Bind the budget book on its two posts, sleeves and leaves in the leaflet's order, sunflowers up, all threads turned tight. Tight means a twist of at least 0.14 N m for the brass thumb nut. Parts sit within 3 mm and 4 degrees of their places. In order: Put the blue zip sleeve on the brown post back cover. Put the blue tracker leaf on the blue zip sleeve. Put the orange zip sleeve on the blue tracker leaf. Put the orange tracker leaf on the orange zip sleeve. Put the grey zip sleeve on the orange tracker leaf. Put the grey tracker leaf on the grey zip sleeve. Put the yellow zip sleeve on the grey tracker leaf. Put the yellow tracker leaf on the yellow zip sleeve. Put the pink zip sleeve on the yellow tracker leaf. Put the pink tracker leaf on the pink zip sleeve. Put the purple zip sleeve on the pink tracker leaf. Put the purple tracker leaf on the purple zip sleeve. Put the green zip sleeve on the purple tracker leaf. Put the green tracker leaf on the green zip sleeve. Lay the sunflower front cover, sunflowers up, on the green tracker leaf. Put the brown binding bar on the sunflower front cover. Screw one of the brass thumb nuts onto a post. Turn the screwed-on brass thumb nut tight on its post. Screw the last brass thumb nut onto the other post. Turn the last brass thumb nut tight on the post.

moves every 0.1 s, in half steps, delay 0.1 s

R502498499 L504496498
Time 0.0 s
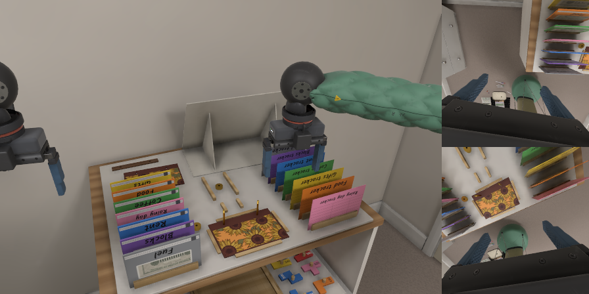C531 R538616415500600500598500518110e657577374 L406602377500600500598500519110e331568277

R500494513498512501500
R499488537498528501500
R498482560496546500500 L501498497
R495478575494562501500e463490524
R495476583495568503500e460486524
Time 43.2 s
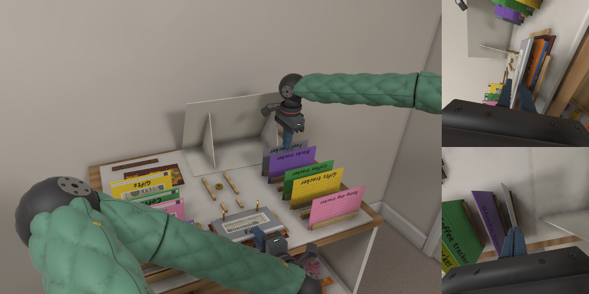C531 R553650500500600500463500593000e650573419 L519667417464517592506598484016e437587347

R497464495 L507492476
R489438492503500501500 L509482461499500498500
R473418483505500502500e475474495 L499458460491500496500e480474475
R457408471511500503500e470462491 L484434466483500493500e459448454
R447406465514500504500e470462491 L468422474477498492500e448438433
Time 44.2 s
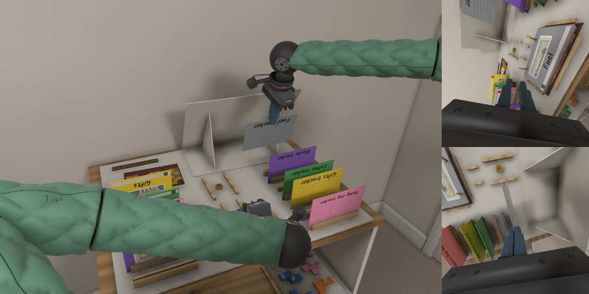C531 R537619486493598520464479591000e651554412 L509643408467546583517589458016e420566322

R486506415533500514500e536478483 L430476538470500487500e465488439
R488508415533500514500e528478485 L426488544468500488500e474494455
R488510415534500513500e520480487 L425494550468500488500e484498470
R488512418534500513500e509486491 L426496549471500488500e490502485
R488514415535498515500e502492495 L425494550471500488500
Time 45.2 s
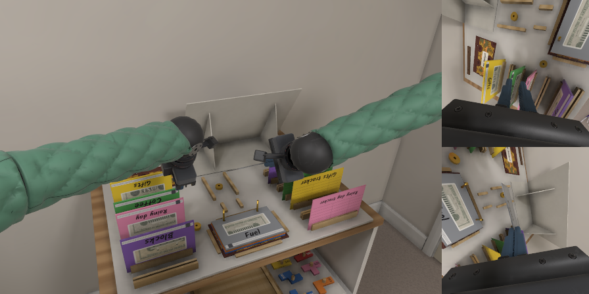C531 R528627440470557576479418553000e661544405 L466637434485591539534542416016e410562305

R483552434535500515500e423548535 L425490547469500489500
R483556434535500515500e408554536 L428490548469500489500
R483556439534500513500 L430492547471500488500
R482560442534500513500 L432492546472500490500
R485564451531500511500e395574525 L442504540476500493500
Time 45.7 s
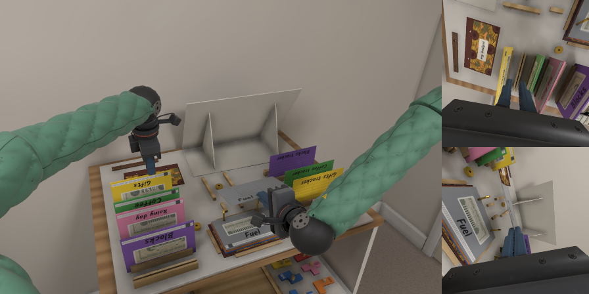C531 R522643423464525590491403524000e640555413 L445636447496599511536511408016e416566316

R488562465524502507500e410568519 L458512532484498495500
R491548480515502506500e440558514 L479516520493498499500
R496534488508500502500e465542510 L492516511498500501500
R502512495e487522505 L501508502
R504502498e496512502
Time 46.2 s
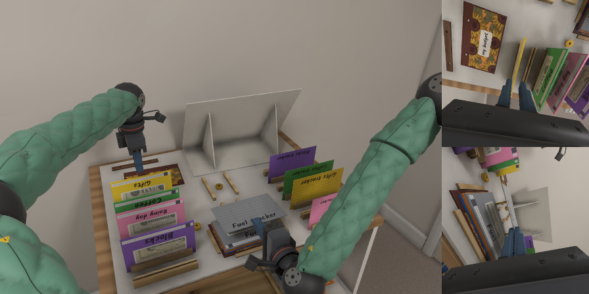C531 R519656416463509593496400508000e621570418 L437640454500600500537500407016e422572327

Re498508501
hold
hold
hold
R504498500 L504496500
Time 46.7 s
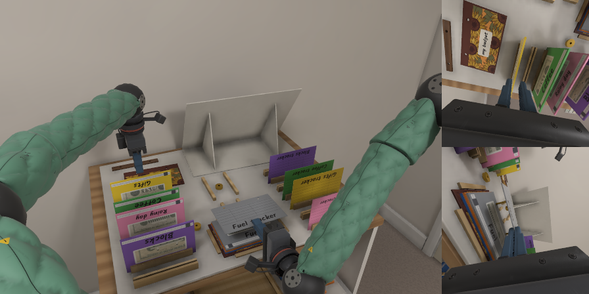C531 R519657416463509593496400508000e620571418 L437641454500600500537500407016e422573327

hold
R504496500
L504496498
hold
R502498499
R502500499501500502500 L504504498
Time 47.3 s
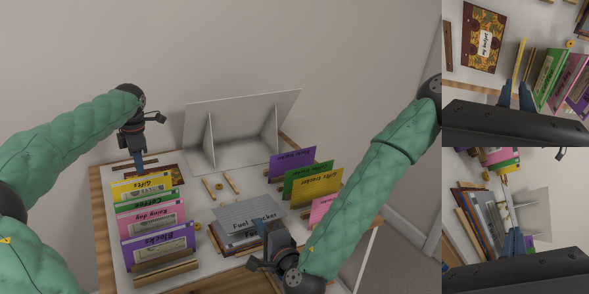C531 R520657416463509593496400508000e621571418 L437641454500600500537500407016e422573328

R500502500 L504512498
R500508500 L502520499
R501514497e506536511 L502522499
R504522498496500500500e522556515 L504522498
R504528500490500499500e526552515 L504518498
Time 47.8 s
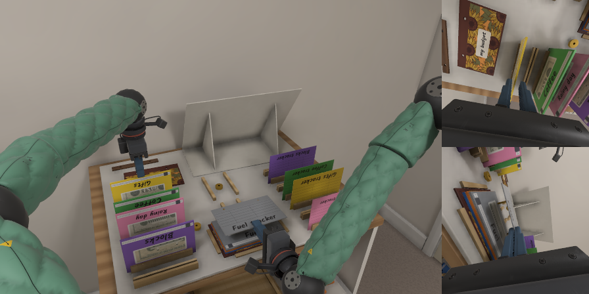C531 R519659416463508593497400508000e621574419 L437645454500600500537500407016e421575328

R502526499489500497500 L504516498
R502522499491500496500 L501512497
R502514499 L501508497
R502502499497500499500
hold
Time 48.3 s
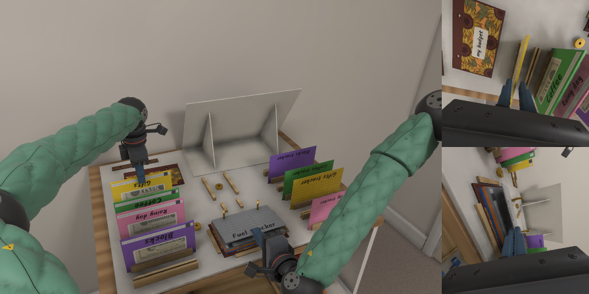C531 R519666417464517592494401516000e624582421 L437650454500600500537500407016e421577328

hold
hold
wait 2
R501496497
hold
hold
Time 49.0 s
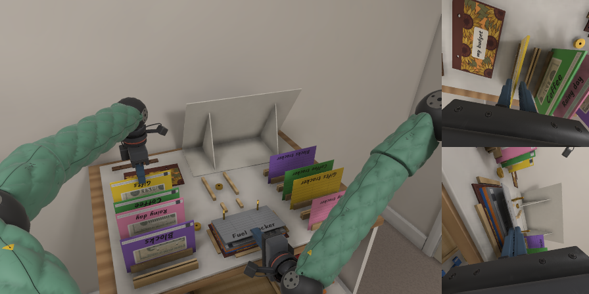C531 R519666417464517592494402516000e625582421 L437650454500600500537500407016e421577328

R502498499500500500516 L502494499500500500484
hold
hold
R504496498
hold
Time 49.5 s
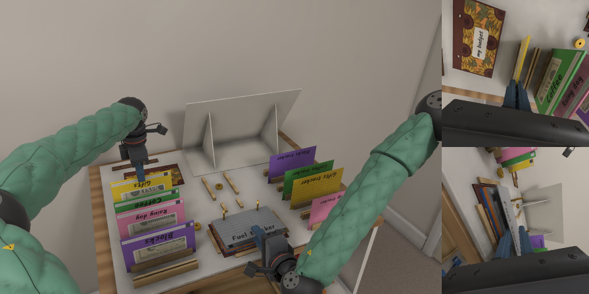C531 R519666417464518592494402516016e625582421 L437650454500600500537500407003e421577328

R509494486 L505478497
R515490469 L509452500e518490517
R523472467495500498500e514484497 L524428503504500503500e523474517
R532448478488500495500e545460494 L544412506508500502500e524468514
R539430492482500492500e576444489 L557406508512500505500e524466514
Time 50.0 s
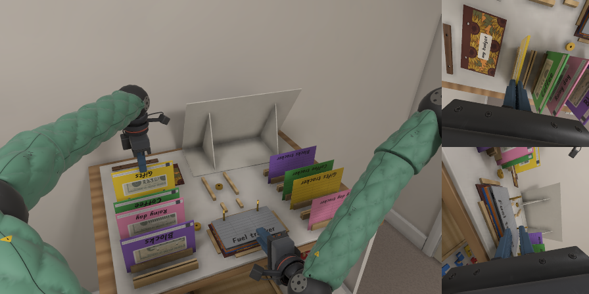C531 R523662411464521591493402519016e626580420 L440639455499600502537502407003e422572328

R541424505475500491500e595436483 L565408510513500507500e526466515
R541428517472500490500e604438478 L573420504517500507500e519466506
R542434523471500488500e606446472 L579434491523500508500e509466491
R542448527471500488500e602458470 L577458474528500510500e493470474
R542458532468500488500 L574482460533500511500e483476464
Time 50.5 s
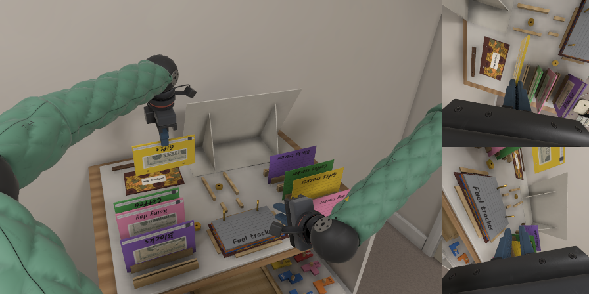C531 R534643415467545583483411542016e651562415 L459619455492598519536521409003e425559324

R541470534468500488500 L568500449534500513500e479482461
R540482535469500489500 L566508446534500513500e485486467
R541492542469500489500 L566512446534500513500e487488473
R540494544468500488500 L568510445534502513500e492490481
R540494544470500487500 L566512446534502513500e497494490
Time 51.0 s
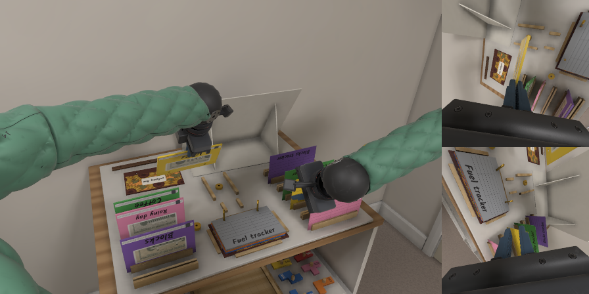C531 R545638425474571566474429566016e675555407 L478620442480584550531554422003e420551312

R538494541471500488500 L565514447534500513500e501502502
R540494540469500489500 L564520450534500513500e506508515
R541494542468500488500 L564528454534500513500e509516529
R538494541470500487500 L561536458534500513500e515528544
R538494541470502487500 L559542461534500513500e519536556
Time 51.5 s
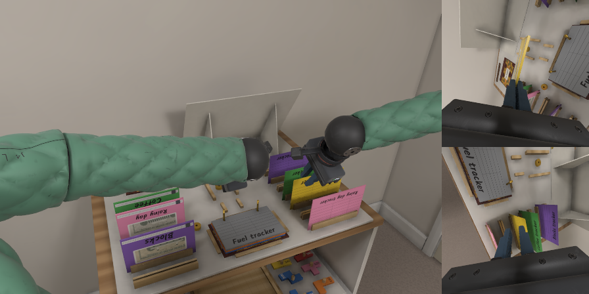C531 R556637437483589542467455583016e686555403 L496626429471560574522580444003e420550311

R540492540468502488500 L557548462534500513500e524546566
R540492540469500489500 L556552465537500514500e533554578
R539492538471500488500 L557556467537500514500e542560586
R539492538470500487500 L556558465535500515500e551564591
R533498537473500487500 L548562472532500512500e554568587
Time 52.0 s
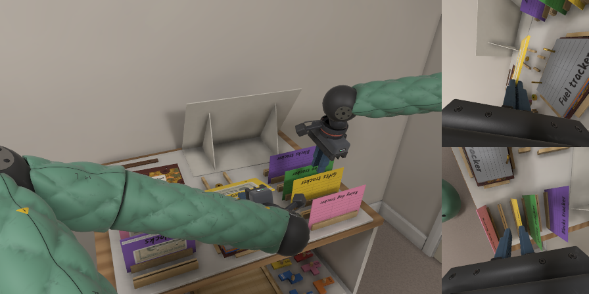C531 R566636449494599514464484592016e689557403 L512641420465528589511596474003e427561328

R526508531479500491500 L537564480526500511500e554572578
R515516524487500493500 L526558486518500508500e541564560
R503522514494500497500 L514544492512500505500e528548539
R497512504 L505524497
R497502499
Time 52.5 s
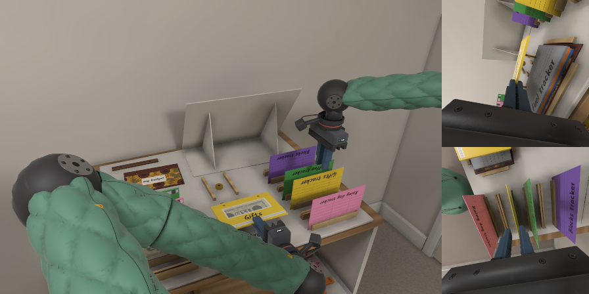C531 R571640456500600499463500593016e685561405 L520656416464509593503600492003e439576346

hold
hold
hold
hold
hold
R496496497 L496498497
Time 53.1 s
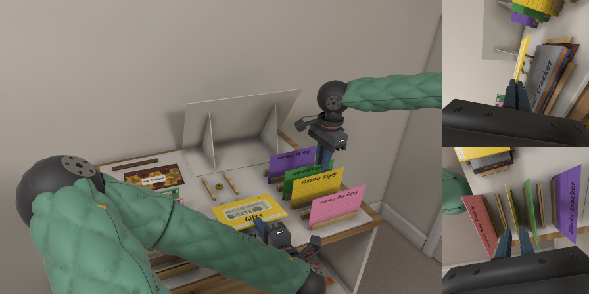C531 R571641457500600500463500593016e685561406 L520656417464509593503600492003e440577347

hold
hold
hold
R500506496 L498500496
R498516496 L498504496
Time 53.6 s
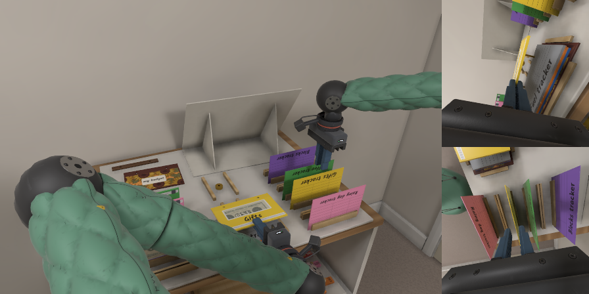C531 R571641457500600500463500593016e685561406 L519656416464509593503600492003e439577347

R499522498 L498510496
R499524498 L498516496
R499522498 L499522498495500498500
R499520498 L499526498489500497500e499514503
R500516496 L499524498489500497500
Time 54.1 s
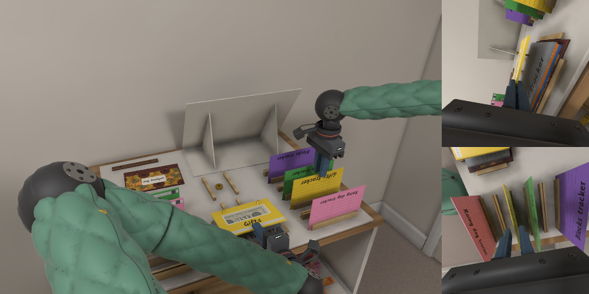C531 R571648457500600500463500593016e685564407 L519661416464512593504599489003e439580347

R500512496 L499516498494500497500
L499508498496500497500
hold
hold
hold
hold
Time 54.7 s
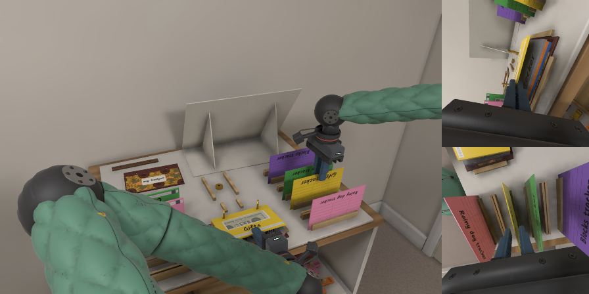C531 R571650456500600500463500593016e685566408 L519665416464517592506599484003e439582347

hold
R499498498500500500484 L499498498500500500513
hold
hold
hold
R498482496 L502494487
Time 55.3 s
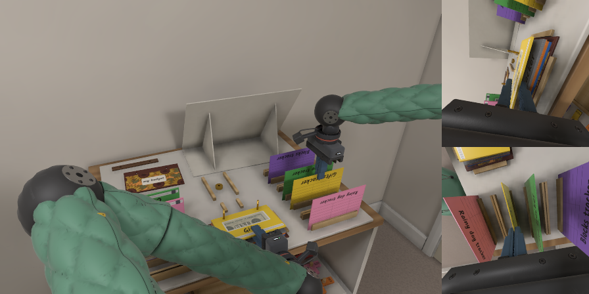C531 R571651457500600500463500593000e685566408 L519665417464517592506599484016e439582347

R494458494 L509492470
R483432489503500501500e483476498 L506476460496500497500e491490491
R467416477508500502500e475464495 L494452460488500495500e474464469
R453408468511500503500e470460496 L477434467480500493500e456444444
R447410465512500505500e467462497 L466428475476500490500e444438426
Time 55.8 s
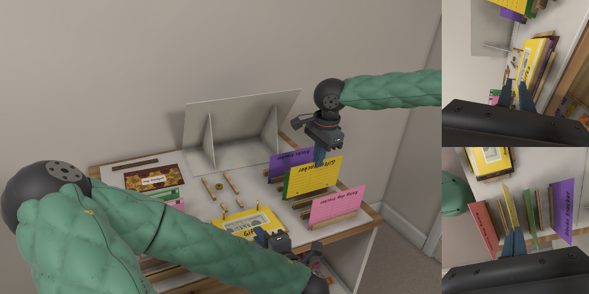C531 R566636454498600504463496593000e683560406 L519658409465524591508597478016e436578344

R441416462517500507500e468460495 L457426484474498489500e440436414
R440428457523500508500e471462493 L451434490471498488500e442444409
R445450457529500512500e478470494 L448444496468500488500e446454409
R454478461533500514500e485478494 L446456502468500488500e452466415
R462500464534500513500 L444468505470500487500e455482422
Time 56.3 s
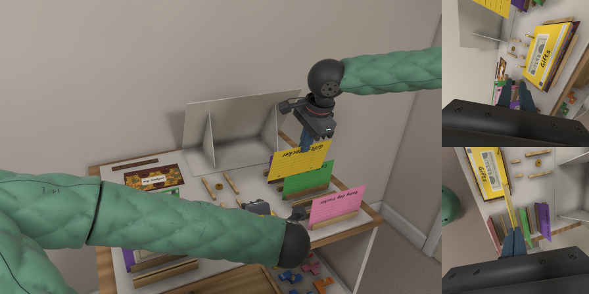C531 R551618443490596524465474590000e679548402 L507641406468551580518586453016e421561320

R467508463534500513500 L441482509471500488500e462490434
R467510463535500515500 L438490515469500489500e471494447
R468510463535500515500 L438494515468500488500e476498456
R471510463534500513500 L440494514470500487500e481500465
R470512466534500513500 L440494514471500488500
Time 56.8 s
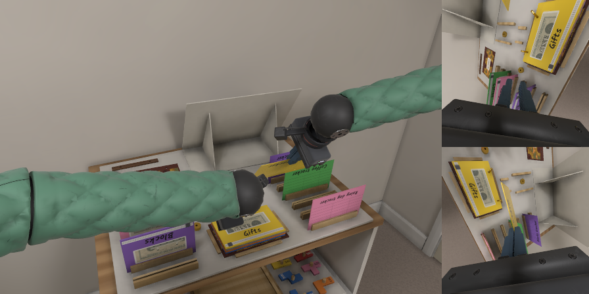C531 R542620434479583552470444577000e676542400 L492638409475573564527569432016e411556301

R469520467534500513500 L440494514469500489500
R469526469534500513500 L440494514469500489500
R469532471536500512500 L442494515471500488500
R469540471534500513500 L442494515471500488500
R467548472535500515500 L440492514469500489500
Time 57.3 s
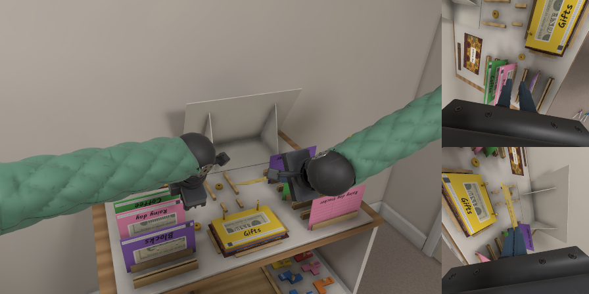C531 R533627426471559575479419555000e663544405 L475637413484590541533544416016e408557295

R467552477537500514500 L441492514469500489500e504512520
R467554477536498512500 L441492514469500489500e507512526
R469554476534500513500 L441490514469500489500e508516532
R471560475533500514500 L446496513472498490500e511518537
R475566479529500512500 L456506515477498492500
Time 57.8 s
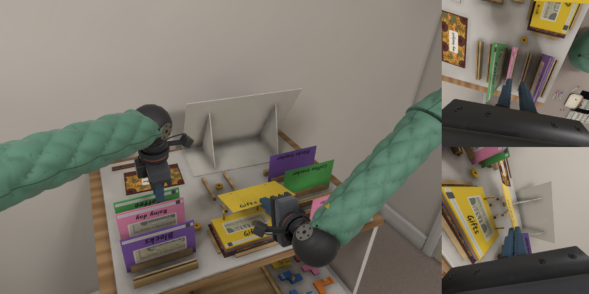C531 R524642419465527590490404525000e639558414 L458636418495599512536513408016e408560297

R482560484520500507500e420566516 L469514514484500495500
R491544491512500505500e446546509 L485520510
R497524495506500503500 L496514505
R503510496 L501504502500500500500
hold
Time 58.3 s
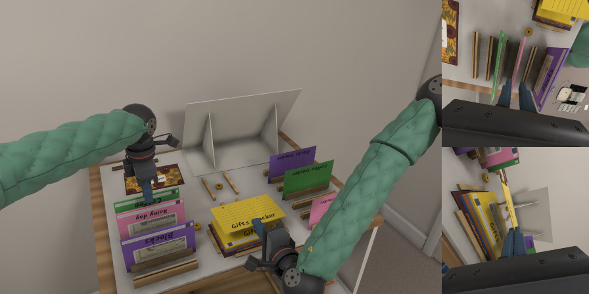C531 R519657416463509593497400508000e621571418 L450641421500600500537500407016e409563302

hold
R500498500 L502498499
hold
hold
R504496500 L506496499
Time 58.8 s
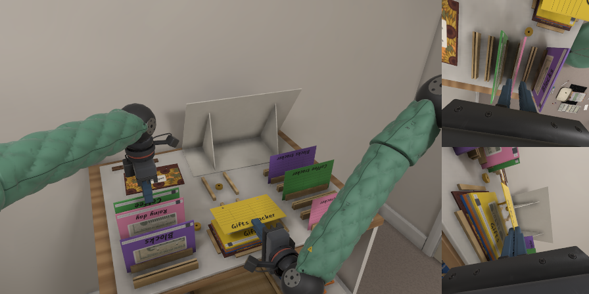C531 R519657416463509593497400508000e621572418 L450641421500600500537500407016e409563303

hold
hold
hold
R504500498 L502506499
R504504500 L504516498
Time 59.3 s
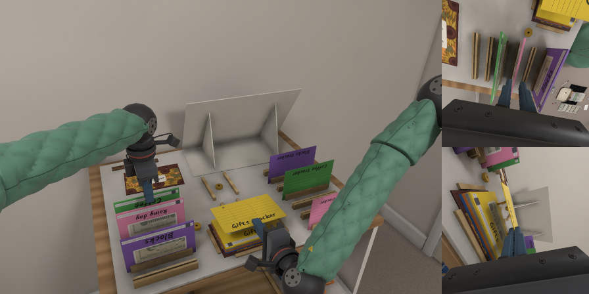C531 R519657416463509593497400508000e621572418 L450641421500600500537500407016e409563303

R504512500e501526506 L504522498
R502516499e508540511 L502522499
R502520499495500498500e516544512 L502522499
R502522499491500496500e523542513 L504522498
R502520499491500496500e516530509 L504516498
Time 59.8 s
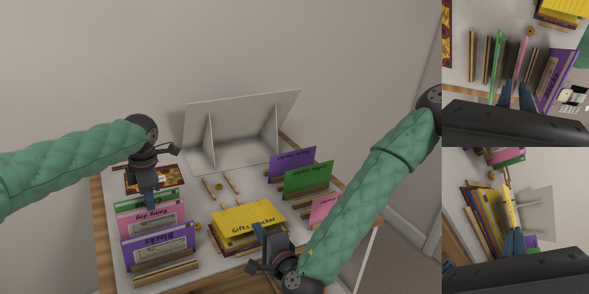C531 R519661417463512592496401511000e623578420 L450648422500600500537500407016e408566304

R503514501492500498500e509516504 L501510497
R502506499 L501504497
hold
hold
hold
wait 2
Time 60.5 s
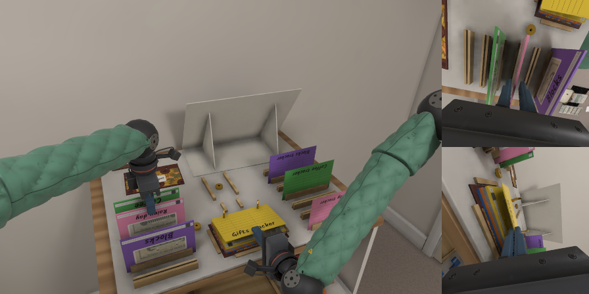C531 R519664417464517592494401516000e626581421 L450650421500600500537500407016e408567304

R504496498
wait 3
R504498498500500500516 L502496499501500502484
hold
L504496498500500500500
hold
R506496490 L504484498
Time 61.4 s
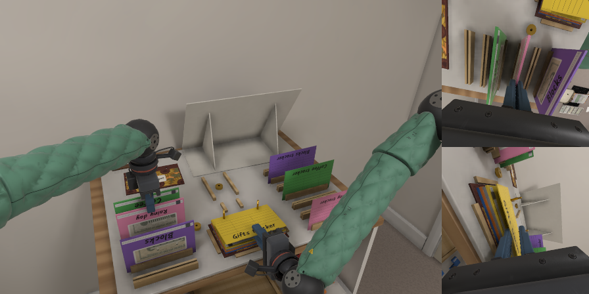C531 R520664417464517592494401516016e626581421 L450650421500600500537500407003e408567304

R513492473 L506458499e509492513
R522476465495500498500 L520432503503500501500e516476512
R531452474488500495500 L540416506506500503500e519470515
R540436490482500492500 L557408508509500504500e523466517
R543426504475500491500 L565408510512500505500e526462518
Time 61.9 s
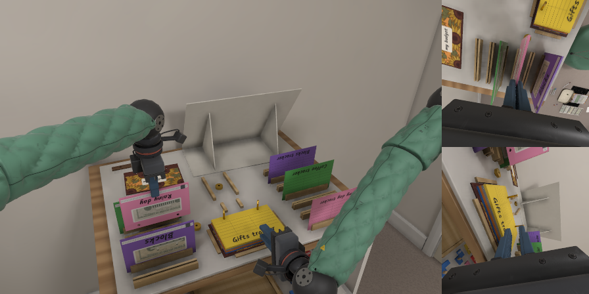C531 R525658411464524590491403522016e630577420 L455635423499600503537504407003e410561304

R543428513472500490500 L569416510517500507500e525462514
R545436516471500488500 L574430506523500508500e523464508
R547446515468500488500 L573450497529500512500e517470502
R547458515469500489500 L565478490533500511500e509478495
R546472518471500488500 L556500486536500512500
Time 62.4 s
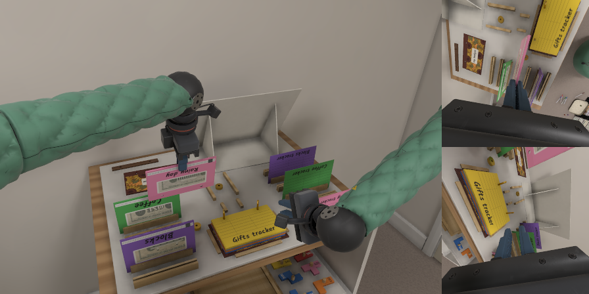C531 R537641415468551580481414547016e657560413 L474618424490597524536526410003e415549303

R547482520470500487500 L553508485534500513500
R548490522468500488500 L552510483534500513500
R547494520469500489500e562496476 L552510483534502513500
R549494519469500489500e554496478 L554510482534502513500e516492516
R548494517471500488500 L550512482534500513500
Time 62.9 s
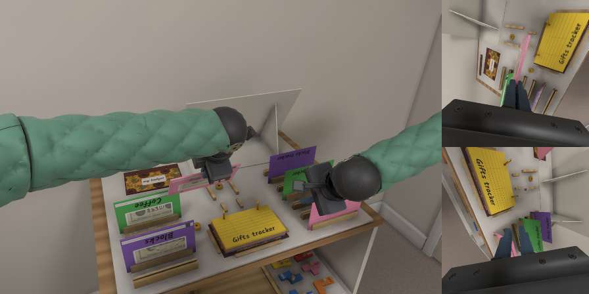C531 R550638420475574562473433569016e679555406 L489621420479581554530558424003e417545300

R548496517470500487500 L550518484535500515500
R546496518468502488500 L550526487534500513500
R547494520468502488500 L549534489534500513500
R548494517471500488500e527508490 L545542491534500513500e530532572
R547492515471500488500 L546548493537500514500e536540583
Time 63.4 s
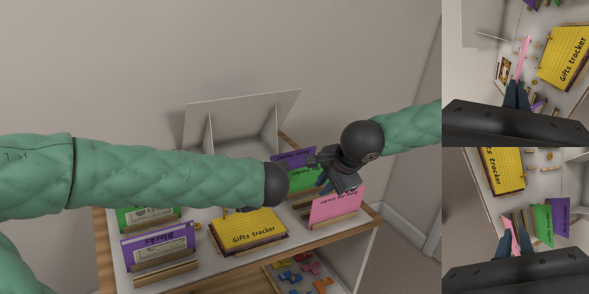C531 R563637426485591538467459585016e693556400 L502628417470556577521583448003e421546310

R547490515470500487500 L545550494537500514500e540552590
R547492515468500488500 L545556494537500514500e548562597
R547492515468500488500 L543556495537500514500e552566597
R543496516473500487500 L540560494532500512500e554570591
R532504517476500490500 L534564495528500510500e555574584
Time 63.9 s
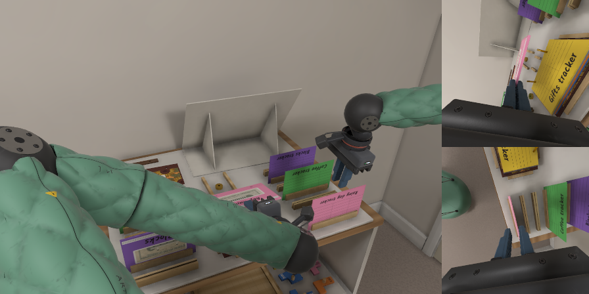C531 R576636431496599510463489592016e700559397 L515644416465523591509597479003e433558333

R519516515485500492500 L523558497521500509500e544568565
R508522511494500497500 L514548497512500505500e531554545
R500516504 L506526499505500502500
R497504499500500500500 L501508497
R498498496
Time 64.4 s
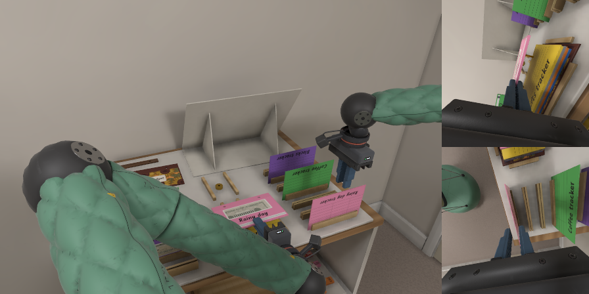C531 R580640435500600500463500593016e699562399 L520656416464509593504600492003e443572348

hold
hold
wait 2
R495496496 L496498497
hold
hold
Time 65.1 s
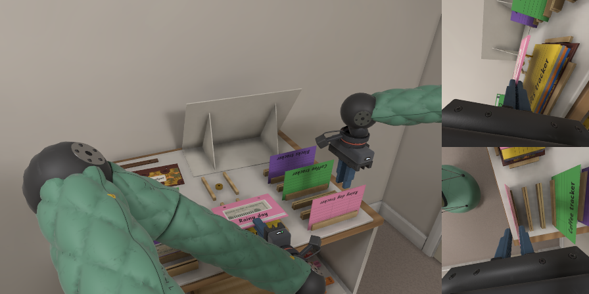C531 R580641435500600500463500593016e699562399 L519657416464509593503600492003e443572348

hold
R499508498 L499498498
R499518498 L498502496
R499522498 L498510496e495526503
R498522496 L499516498e488540502
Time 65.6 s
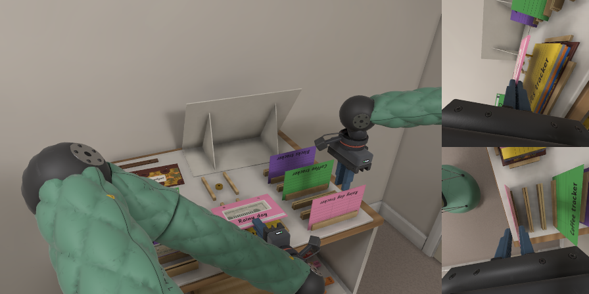C531 R579643435500600500463500593016e699563400 L519657416464509593503600491003e443573348

R498522496 L497518499496500497500e483542498
R498520496 L499520498491500496500e479538495
R500516496 L499518498489500497500e484528495
R501512497 L499512498492500498500
L499506498
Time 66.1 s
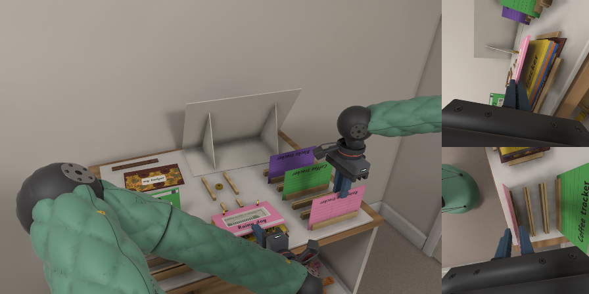C531 R579649435500600500463500593016e698565401 L519662416464514592505599487003e438581347

R499498498
hold
hold
hold
R498498496500500500484 L499496498500500500513
hold
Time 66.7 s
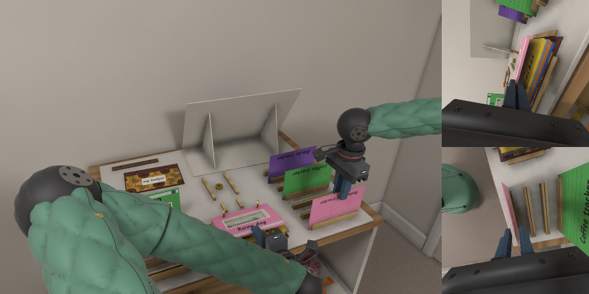C531 R579650435500600500463500593016e698566401 L519664416464517592506599484003e438582347

R499496498
hold
R498492496 L502496495
R495472496e486488503 L507494480
R492446493 L510488463499500498500
